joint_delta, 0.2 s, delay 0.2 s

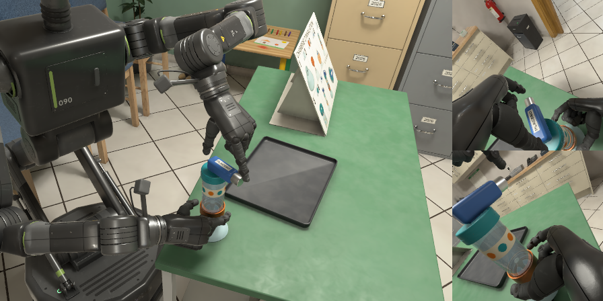R joints 47 16 -35 87 -97 51 -150, 543 63 79, -33 88 -34, 93 35 0, 45, tips 16 6 125, 16 88 126, 6 44 65, -10 41 57, -22 40 52. L joints 121 28 -94 96 75 -81 71, 572 71 231, 0 -1 -100, -100 -1 0, 68, tips 15 9 124, 15 -103 125, 6 -44 65, -10 -42 57, -22 -41 52. Torso joints 185. Base. Camera 986 -378 729, -54 58 -61, 70 71 6

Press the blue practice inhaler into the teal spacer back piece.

R524536531486552540478520t499486499i499514499m500499509r500499506l501499505 L545487518454550471457504t500503499i500497500m500501509r500503507l501502507 B500500500
